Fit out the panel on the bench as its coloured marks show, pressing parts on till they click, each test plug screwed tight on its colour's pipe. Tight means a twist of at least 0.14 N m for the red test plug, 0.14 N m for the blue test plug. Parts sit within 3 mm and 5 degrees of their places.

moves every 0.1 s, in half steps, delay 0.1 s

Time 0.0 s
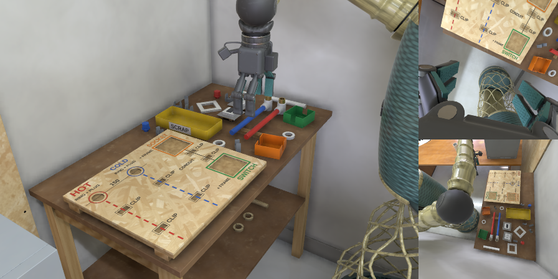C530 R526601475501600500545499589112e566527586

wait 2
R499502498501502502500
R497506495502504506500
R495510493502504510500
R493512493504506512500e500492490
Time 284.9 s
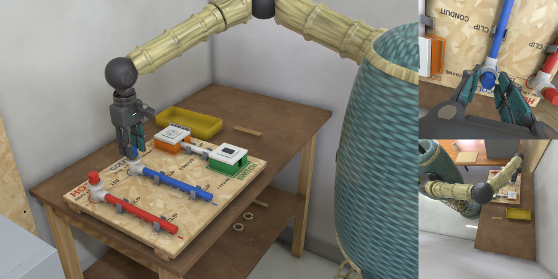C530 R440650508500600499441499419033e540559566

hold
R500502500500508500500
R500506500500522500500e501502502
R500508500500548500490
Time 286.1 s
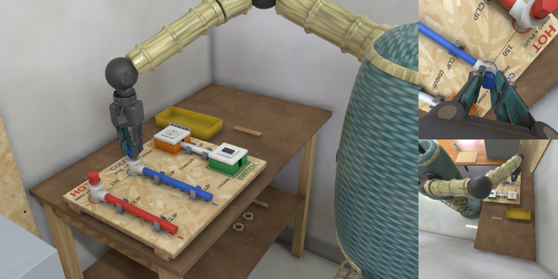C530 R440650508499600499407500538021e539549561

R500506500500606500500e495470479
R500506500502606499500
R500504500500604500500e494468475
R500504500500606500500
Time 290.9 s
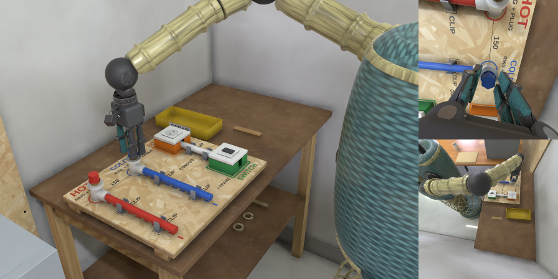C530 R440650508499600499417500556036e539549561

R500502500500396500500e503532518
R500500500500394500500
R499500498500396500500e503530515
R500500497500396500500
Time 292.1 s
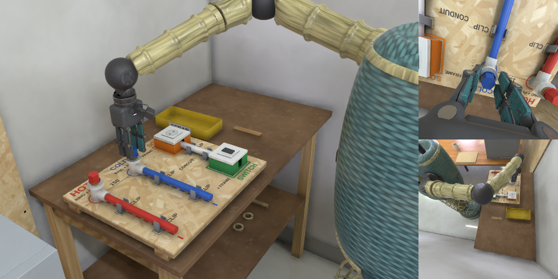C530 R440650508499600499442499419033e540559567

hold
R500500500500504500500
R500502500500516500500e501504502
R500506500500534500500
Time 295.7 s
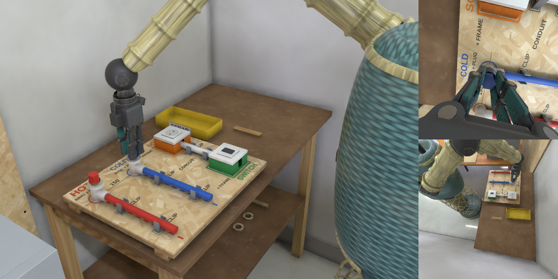C530 R440651508500600499575499434021e532517525

hold
hold
R500498500
R500488500
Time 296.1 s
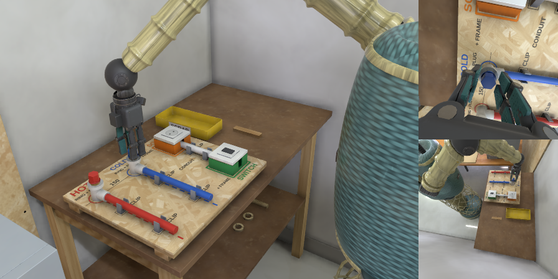C530 R440651508500600499573499432039e532517524

R500470500e513486505
R502444499e523474505
R502420499e533462501
R502406499500500500531e536458499
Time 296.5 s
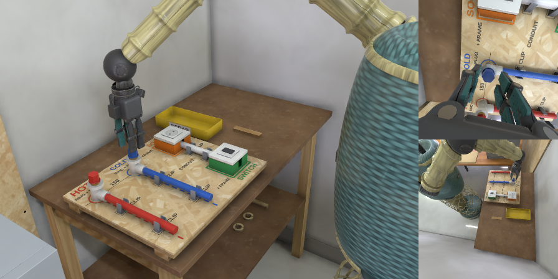C530 R440643508500600499573499432039e534514525

R502404499e536458499
R500420500e530466498
R498442501e520478498
R499468498
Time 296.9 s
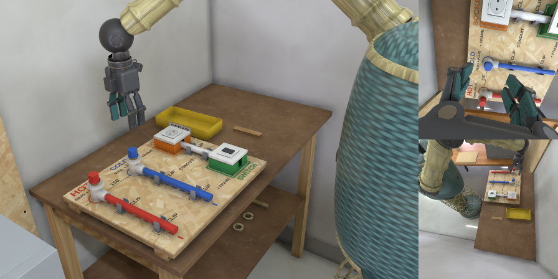C530 R440623508499600499573500432070e543504524

R499486498
hold
hold
hold
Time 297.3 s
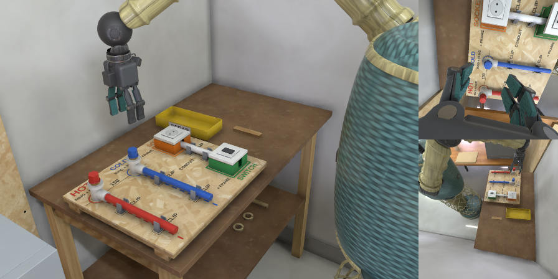C530 R440621508500600499573499432070e543504524

R500500500
hold
hold
hold
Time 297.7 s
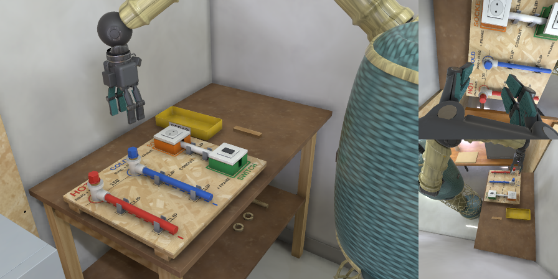C530 R440621508500600499573499432070e543504524

hold
hold
hold
hold
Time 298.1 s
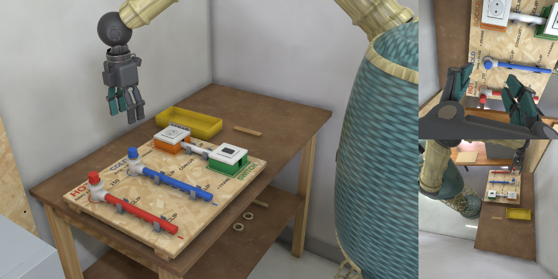C530 R440621508500600499573499432070e543504524

done
